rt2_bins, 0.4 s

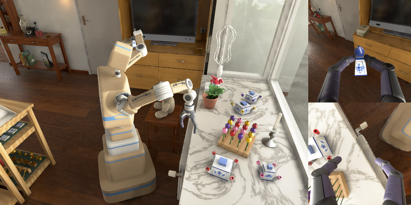R 422 -396 191, -3 -14 -99, -43 89 -11, 86, tips 0 -54 146, 0 48 147. L 318 825 431, -2 90 -43, 100 3 1, 16, tips 0 17 145, 0 -15 146. Base. Camera -59 -1333 1110, 21 80 -56, 96 -28 -2

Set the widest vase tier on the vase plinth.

0 152 103 123 112 136 185 123 128 136 128 128 124 128 128 128 128 128 128 128 254 128 128 128 128 128 128 128 128 128
